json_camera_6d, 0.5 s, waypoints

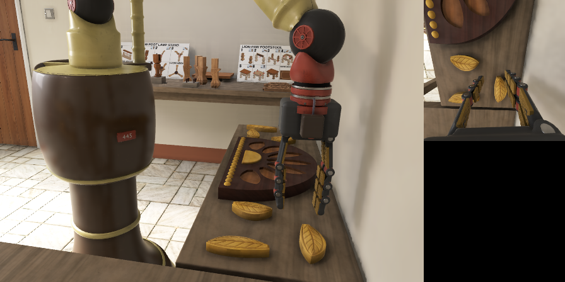R 159 103 595, -1 95 31, 99 4 -10, 54. Camera 1103, 2 -95 -31
{"arm": {"position": [0.159, 0.103, 0.595], "rotation": [0.106, -0.303, 0.947, 0.994, 0.044, -0.097], "gripper": 0.054}}

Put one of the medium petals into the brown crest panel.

{"arm": {"position": [0.171, 0.123, 0.540], "rotation": [0.136, -0.305, 0.943, 0.991, 0.050, -0.126], "gripper": 0.054}}
